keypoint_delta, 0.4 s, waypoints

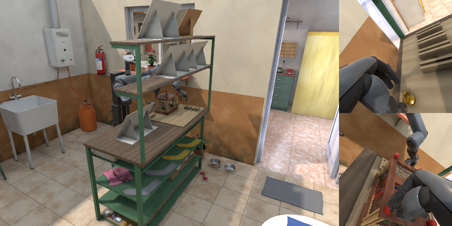R -153 712 2449, 1 100 0, 69 -1 72, 0, tips 16 44 122, 24 51 125, 6 46 122, -14 42 57. L 183 870 2714, 0 100 0, -100 0 1, 40, tips 17 -18 124, 26 -75 124, 6 -75 124, -13 -41 66. Base. Camera 1857, 0 36 93, 100 0 0

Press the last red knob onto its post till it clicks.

R501495499494500497500500504t501487501i501514500m500519503r500500507 L502519499t500500500i500501500r500500500 B500500500
